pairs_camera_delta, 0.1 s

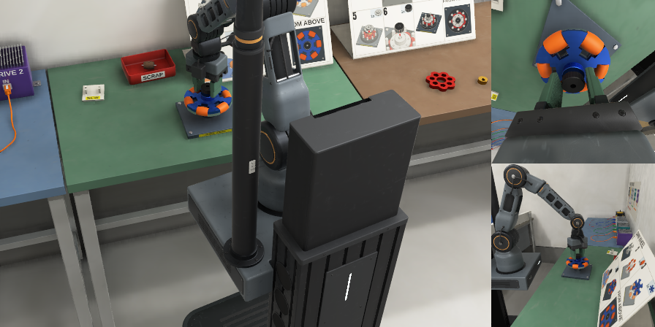R -100 -201 1834, -1 73 68, 86 36 -37, 41. Base. Camera 1207, 2 -73 -68

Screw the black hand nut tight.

position x=+0 y=+0 z=+0 rotation rx=+0.0 ry=-0.1 rz=+0.0 grip=-40 | base forward=+0 left=+0 turn_left=+0.0
